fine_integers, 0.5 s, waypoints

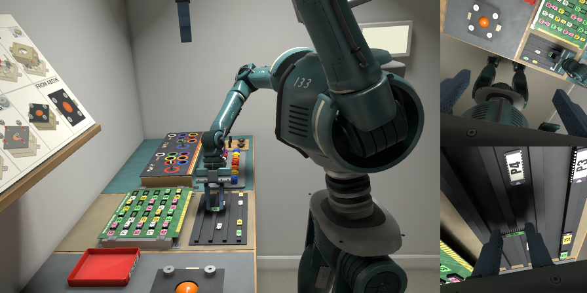R 317 -232 900, 6 39 -92, -99 15 0, 31. L 353 0 1438, 0 0 -100, 0 -100 0, 110. Base. Camera 339 830 1482, -5 -94 -34, -100 7 -7
31707,-23219,90049,-18332,21313,3706,3053,35279,-18,143815,31401,6,4,11000,0,0,0

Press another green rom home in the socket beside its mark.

31694,-23576,89384,-16167,18824,6390,1447,35278,-14,143814,31406,4,12,11000,2,-3,0
